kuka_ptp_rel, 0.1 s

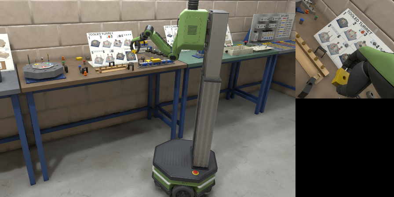R joints 10 29 132 -104 34, 470 -322 1017, 12 -16 -98, 85 -50 18, 34, tips 15 22 124, 24 71 125, 6 71 125, -10 43 55. Torso joints 749. Base. Camera 126 1619 1472, 11 -91 -41, -99 -13 3

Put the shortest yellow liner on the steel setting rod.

PTP_REL {A1 0.03, A2 -0.10, A3 0.04, A4 -0.08, A5 -0.07}
GRIP(19.6)
SET_base({forward -24.4, left 0.0, turn_left 0.04})
